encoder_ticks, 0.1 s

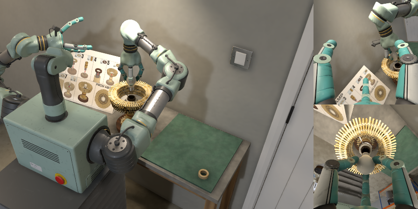R joints 104 7 -77 79 152 -137 -142, 497 14 282, 0 0 -100, -3 -100 0, 37, tips 0 -27 145, 23 13 145, -23 14 145. L joints 64 69 -17 143 -125 65 -66, 430 203 463, 79 -61 -7, -61 -79 0, 142, tips 0 82 147, 71 -41 147, -71 -41 147. Torso joints 337. Base. Camera -493 -588 1034, 72 34 -61, 45 -89 3
3226,2132,1177,2945,3781,493,431,37,0,-27,145,23,13,145,-23,14,145,2781,2833,1855,3672,631,2790,1298,142,0,82,147,71,-41,147,-71,-41,147,337,0,0,2048

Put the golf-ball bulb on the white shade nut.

3200,2131,1204,2960,3774,459,353,22,0,-9,138,-2,0,131,-2,1,135,2781,2833,1855,3672,631,2790,1298,142,0,82,147,71,-41,147,-71,-41,147,337,0,0,2048
